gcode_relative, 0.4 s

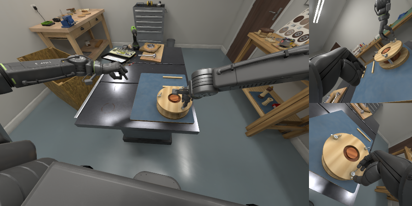R 460 -69 133, -11 -1 -99, 99 5 -11, 22, tips 13 22 104, 18 57 105, 3 57 105, -11 57 102, -24 59 92. L 528 237 185, 24 -52 -82, -35 74 -57, 0, tips 17 -37 67, 15 -40 105, 5 -37 62, -8 -34 56, -19 -33 50. Base. Camera 129 15 517, 62 11 -78, 18 -98 0

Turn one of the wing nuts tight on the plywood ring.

T1 G91 G1 X-5.8 Y-1.1 Z-2.1 A-0.1 B0.3 C45.7 S22.4
